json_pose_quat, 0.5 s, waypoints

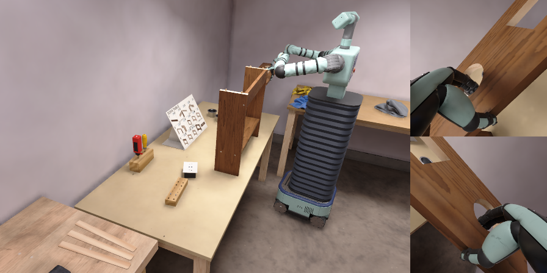R 546 -338 1125, -1 0 -100, 99 14 -1, 40, tips 14 15 104, 19 67 105, 5 68 105. L 493 29 1126, 0 0 -100, -99 -13 0, 40, tips 13 -14 104, 16 -66 105, 5 -66 106. Base. Camera -206 2222 1787, 44 -77 -47, -86 -51 4
{"right": {"position": [0.546, -0.338, 1.125], "rotation": [0.000, -0.655, -0.755, 0.004], "gripper": 0.040, "thumb": [0.014, 0.015, 0.104], "index": [0.019, 0.067, 0.105], "middle": [0.005, 0.068, 0.105]}, "left": {"position": [0.493, 0.029, 1.126], "rotation": [0.000, -0.753, 0.658, -0.001], "gripper": 0.040, "thumb": [0.013, -0.014, 0.104], "index": [0.016, -0.066, 0.105], "middle": [0.005, -0.066, 0.106]}, "base": [0.000, 0.000, 0.000]}

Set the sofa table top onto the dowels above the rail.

{"right": {"position": [0.536, -0.319, 1.277], "rotation": [-0.002, -0.663, -0.749, -0.001], "gripper": 0.025, "thumb": [0.020, 0.062, 0.080], "index": [0.017, 0.033, 0.093], "middle": [0.004, 0.048, 0.099]}, "left": {"position": [0.491, 0.050, 1.278], "rotation": [0.005, -0.749, 0.663, -0.002], "gripper": 0.026, "thumb": [0.022, -0.062, 0.080], "index": [0.017, -0.032, 0.093], "middle": [0.005, -0.047, 0.099]}}
